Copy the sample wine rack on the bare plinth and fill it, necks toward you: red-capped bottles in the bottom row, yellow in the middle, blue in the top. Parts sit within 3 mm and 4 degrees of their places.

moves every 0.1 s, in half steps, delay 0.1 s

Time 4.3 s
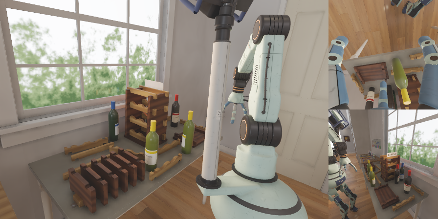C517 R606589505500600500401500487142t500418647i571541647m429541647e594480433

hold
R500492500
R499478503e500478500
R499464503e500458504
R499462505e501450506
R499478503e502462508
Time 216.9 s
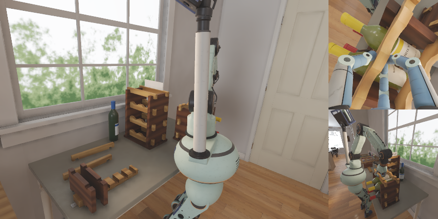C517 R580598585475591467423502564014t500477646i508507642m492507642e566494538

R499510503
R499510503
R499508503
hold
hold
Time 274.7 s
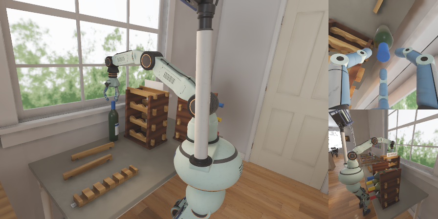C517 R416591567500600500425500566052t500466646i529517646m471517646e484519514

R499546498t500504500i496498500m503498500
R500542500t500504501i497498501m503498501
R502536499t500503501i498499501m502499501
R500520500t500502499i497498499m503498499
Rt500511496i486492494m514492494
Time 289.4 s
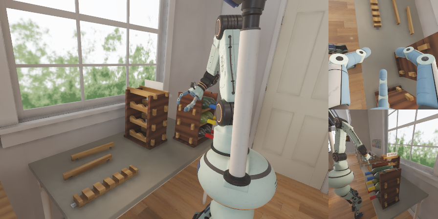C517 R531582514439574471469512594058t500463647i532519647m468518647e567475471

R397518434496476474500
R397518434499478475500
R399518433503480477500
R409516438503484482500
R421514447502490487500
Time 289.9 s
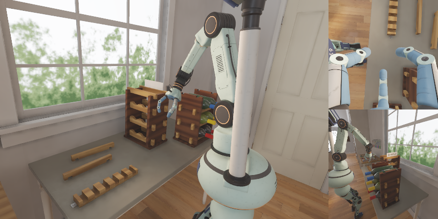C517 R504588496467585459454524586058t500463647i532519647m468518647e555475466

R446510465501496495500
R468506477
R484502489
hold
hold
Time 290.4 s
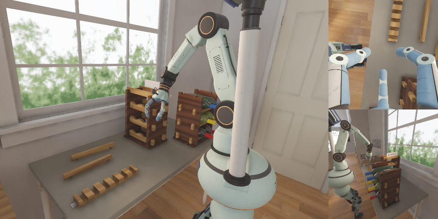C517 R492590487474587458452526584058t500463647i532519647m468518647e549476464

hold
hold
hold
R501502502
hold
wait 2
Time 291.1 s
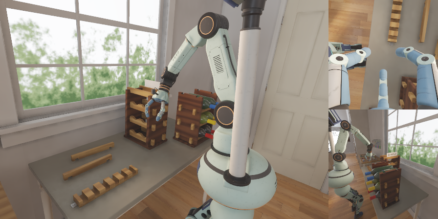C517 R492590487474587458452526584058t500463647i532519647m468518647e549476464

B504500500
B515500501
R497502502 B530501502
B544501502
B553501502
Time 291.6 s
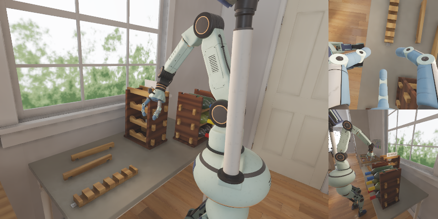C517 R484590490474587458452525584058t500463647i532519647m468518647e543476467

B554501503
B550501503
B540501502
B527501501
B512500501
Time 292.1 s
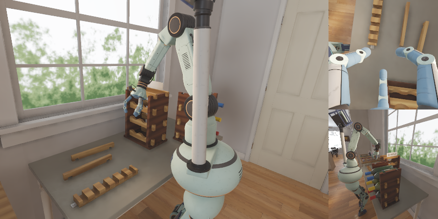C517 R459591501475587458451526583058t500463647i532519647m468518647e518476479

hold
hold
hold
hold
hold
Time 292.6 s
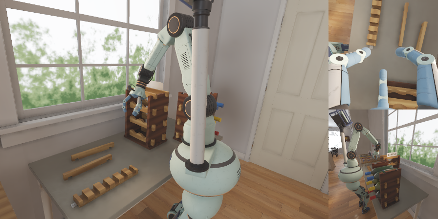C517 R458590501474587458451526583058t500463647i532519647m468518647e515476480

hold
hold
R480516502
R455534506501498497500
R429552510505492490500
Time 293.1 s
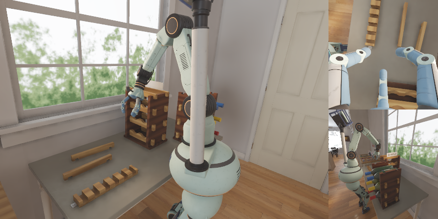C517 R455593502475587458451526583058t500463647i532519647m468518647e514477481

R412564513510488485500
R405570513514484485500
R402574512518484484500
R401574510520486486500
R404572511522486489500
